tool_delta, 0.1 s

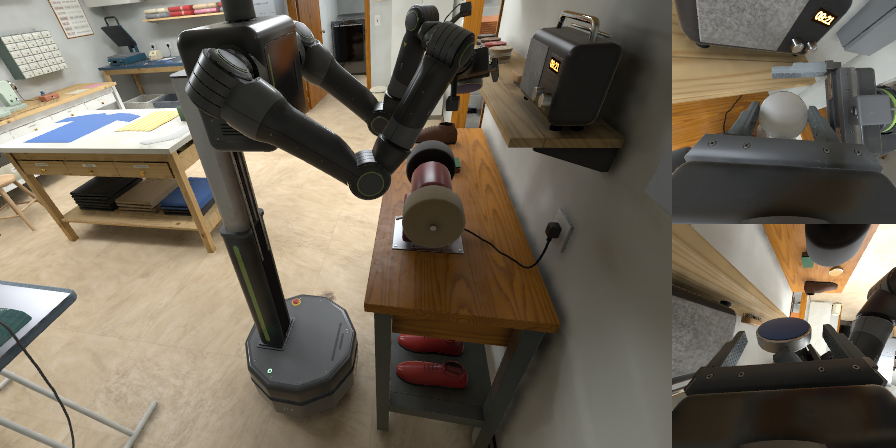R 297 212 822, 46 50 74, -89 22 40, 110. L 298 208 822, 41 56 -72, -57 -46 -68, 69. Camera 1553, -5 59 80, 100 9 0

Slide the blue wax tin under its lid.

R500501500500500499460 L500500500500500500490
